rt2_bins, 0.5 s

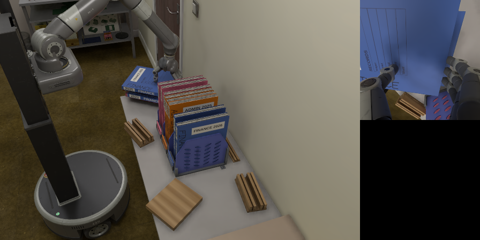R 639 -10 136, -8 8 -99, 70 -70 -12, 115, tips 0 -67 176, 30 72 178, 0 71 178, -30 71 177. Base. Camera -12 -1356 1181, 36 65 -67, 88 -48 1

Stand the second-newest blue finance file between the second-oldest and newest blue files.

0 129 130 140 128 128 128 72 128 129 128 128 130 128 128 129 128 128 129 129 128 128 128
